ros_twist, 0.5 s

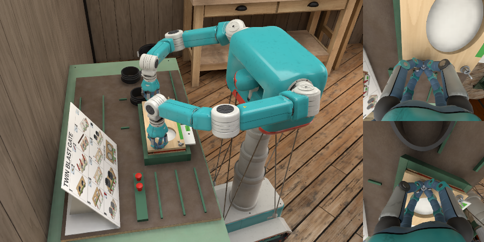R 481 -239 98, -1 0 -100, -85 53 1, 7, tips 0 -10 123, 11 0 124, 0 11 123, -11 0 123. L 534 61 98, -1 1 -100, -73 -68 0, 8, tips 0 11 122, 11 0 122, 0 -10 122, -10 0 122. Base. Camera 798 1040 1135, -26 -70 -67, -94 33 2

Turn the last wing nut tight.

right_twist: {linear: {x: 0.000, y: 0.000, z: 0.000}, angular: {x: 0.00, y: 0.00, z: 0.00}}
right_gripper: {position: 0.012}
right_thumb: {thumb_x: 0.000, thumb_y: -0.034, thumb_z: 0.017}
right_index: {index_x: 0.046, index_y: 0.000, index_z: 0.026}
right_middle: {middle_x: 0.000, middle_y: 0.042, middle_z: 0.024}
right_ring: {ring_x: -0.044, ring_y: 0.000, ring_z: 0.025}
left_twist: {linear: {x: 0.001, y: 0.001, z: -0.001}, angular: {x: 0.00, y: 0.00, z: 0.00}}
left_gripper: {position: 0.010}
left_thumb: {thumb_x: 0.000, thumb_y: 0.024, thumb_z: 0.012}
left_index: {index_x: 0.037, index_y: 0.000, index_z: 0.022}
left_middle: {middle_x: 0.000, middle_y: -0.039, middle_z: 0.022}
left_ring: {ring_x: -0.039, ring_y: 0.000, ring_z: 0.023}
cmd_vel: {linear: {x: 0.000, y: 0.000}, angular: {z: 0.000}}
